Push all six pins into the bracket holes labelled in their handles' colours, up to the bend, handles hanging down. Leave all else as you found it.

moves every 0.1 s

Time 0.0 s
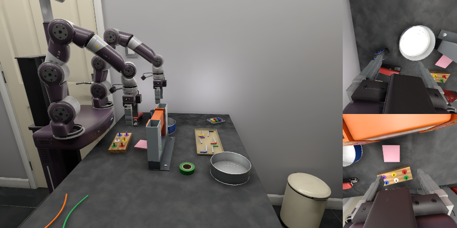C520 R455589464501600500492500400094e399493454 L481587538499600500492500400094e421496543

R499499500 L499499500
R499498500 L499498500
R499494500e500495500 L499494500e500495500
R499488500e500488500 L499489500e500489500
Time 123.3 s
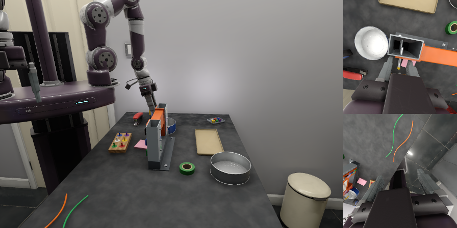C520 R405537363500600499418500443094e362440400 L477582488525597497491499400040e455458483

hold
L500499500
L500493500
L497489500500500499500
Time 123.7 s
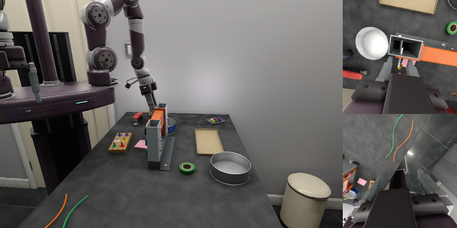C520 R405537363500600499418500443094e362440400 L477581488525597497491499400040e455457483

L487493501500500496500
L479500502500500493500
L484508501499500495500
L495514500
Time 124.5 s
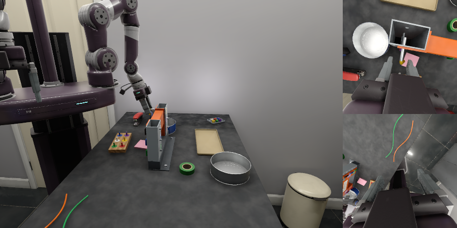C520 R405537364500600499418500443094e361440400 L472587489532595497491500400040e451463489

hold
hold
hold
L500500500500500500460
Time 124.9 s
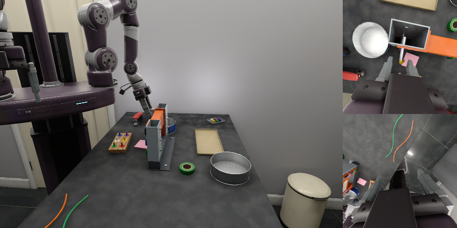C520 R405537363500600499418500443094e361440400 L471587488532595497491500400035e451463489

hold
hold
hold
L499499500500500500525
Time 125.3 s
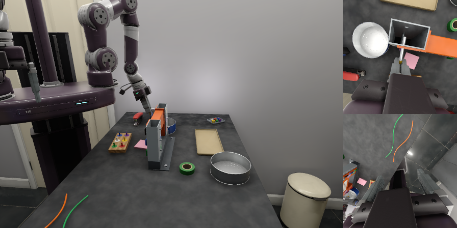C520 R405537363500600499418500443094e361440400 L471587488532595497491500400008e451463489

hold
hold
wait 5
L501499500
hold
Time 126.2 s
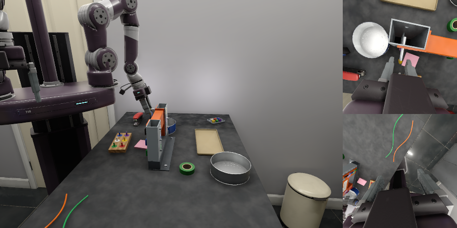C520 R405537363500600499418500443094e361440400 L472587489532595497491500400032e451463489

L500500499
hold
hold
L501499500500500500492
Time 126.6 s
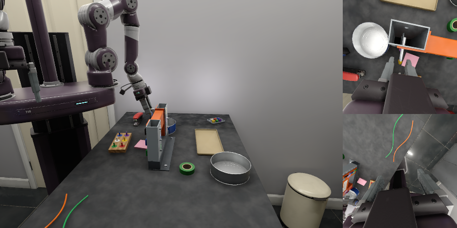C520 R405537363500600499418500443094e361440400 L472587488532595497491500400032e452463489

L502499500500500500468
hold
hold
hold
hold
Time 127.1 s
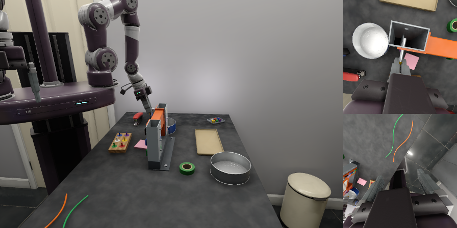C520 R405537363500600499418500443094e361440400 L472587488532595497491500400007e452463489

L501498499500499503500
L503497499500499505500
L508498498501500505500
L513498498501500503500
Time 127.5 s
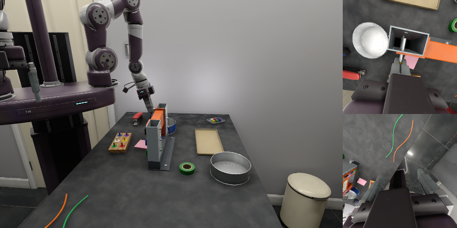C520 R405537364500600499418500443094e361440400 L475586488525597498492500400007e455461486

L512499498500500502500
L509499499
L504499499
hold
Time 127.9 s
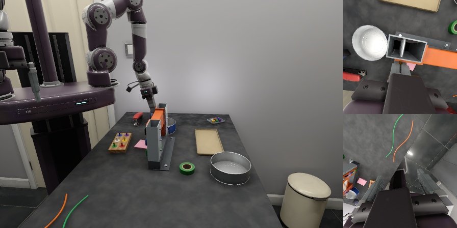C520 R405537364500600499418500443094e361440400 L478586488524597497492499400007e458461485

hold
hold
L500500499500500500500
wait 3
L500500499500500500510
L500500499500500500507
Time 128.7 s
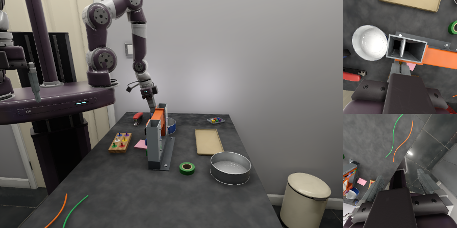C520 R405537364500600499418500443094e361440400 L478586488523597497492499400012e458461485

hold
hold
hold
L492498501500500498500
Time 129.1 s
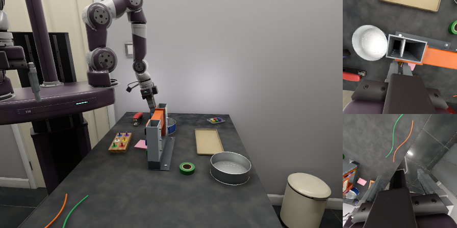C520 R405537364500600499418500443094e361440400 L478586488523597497492499400014e458461485

L482496502500501498500
L483496501
hold
hold
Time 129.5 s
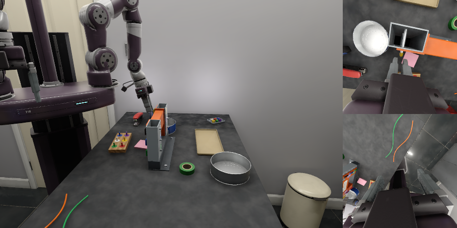C520 R405537363500600499418500443094e361440400 L472585488525597497491499400014e454460486

hold
hold
L499499500500500500486
L499499500
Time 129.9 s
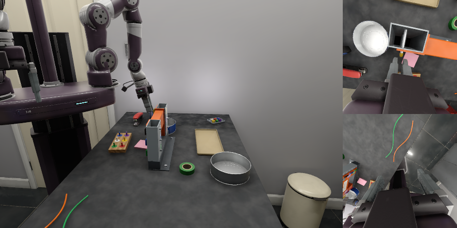C520 R405537363500600499418500443094e361440400 L472585488525597497491499400010e454460486

hold
hold
L502500499
L507500499
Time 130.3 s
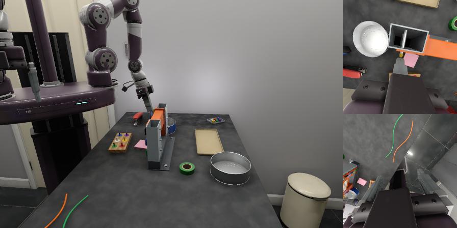C520 R405537363500600499418500443094e361440400 L473585488525597497491499400000e454460486

L511499498
L509499498
L505499499
L505499501
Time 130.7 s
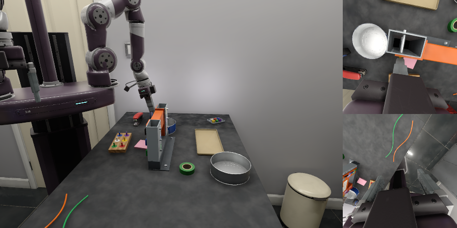C520 R405537363500600499418500443094e361440400 L475585488524597497491499400000e456460485

L505499501500500498500
hold
hold
L501499501
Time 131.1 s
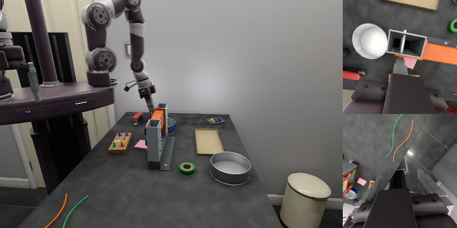C520 R405537364500600499418500443094e361440400 L475585488524597497491499400000e456460485

L496498501501500499540
L486494501500500500540
L479489502500500500540
L481485502500500501523
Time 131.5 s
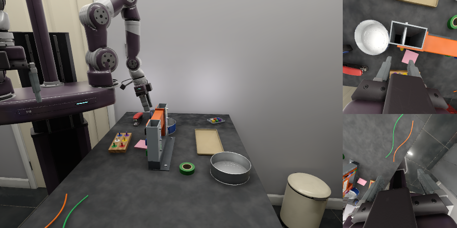C520 R405537363500600499418500443094e361440400 L470582489525597497491499400058e452458486

L487482501501500503500
L492482500501500503500
L494483499500500503500e489484488
L494483499499500503500e482487482
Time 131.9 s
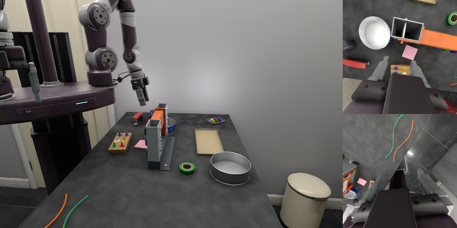C520 R405537364500600499418500443094e361440400 L466574488521598497491499400060e447450482

L493484500500500503500e481489481
L493486501501500503500e483492482
L494486501e483494482
L494487501500500503500e484495484
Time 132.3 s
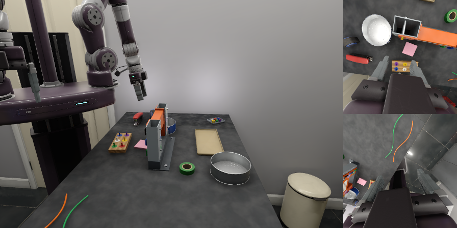C520 R405537363500600499418500443094e361441400 L464568489518598498491500400060e438446473

L493487501500500503500e486495485
L493486501500500503500e485494485
L495488501500500503500e488496488
L497494501
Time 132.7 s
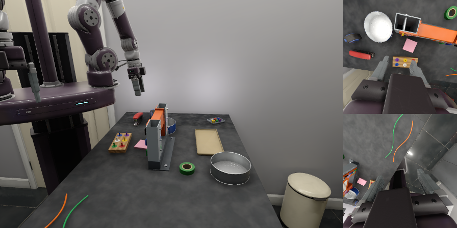C520 R405537363500600499418500443094e361441400 L461563489514599499491500400060e432444466

L499499500
hold
hold
hold
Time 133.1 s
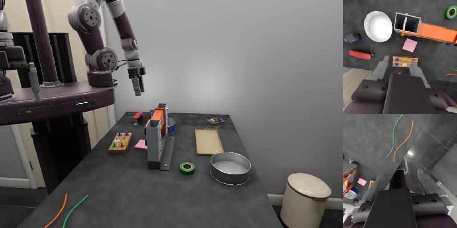C520 R405537363500600499418500443094e361441400 L461563489513599498491500400060e432444466

hold
hold
hold
hold
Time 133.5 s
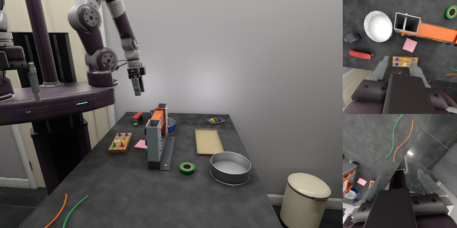C520 R405537363500600499418500443094e361441400 L461563489513599498491500400060e432444466

hold
hold
hold
hold
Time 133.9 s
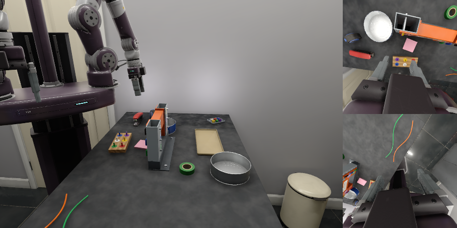C520 R405537363500600499418500443094e361441400 L461563489513599498491500400060e432444466

done
